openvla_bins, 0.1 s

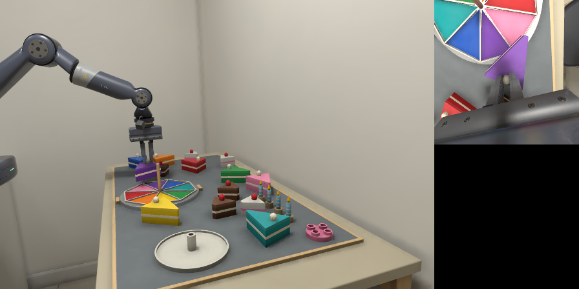R -252 54 1095, 5 98 18, -93 11 -34, 14. Base. Camera 348, -5 -98 -19

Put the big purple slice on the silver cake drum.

134 128 123 127 94 121 23 128 128 128
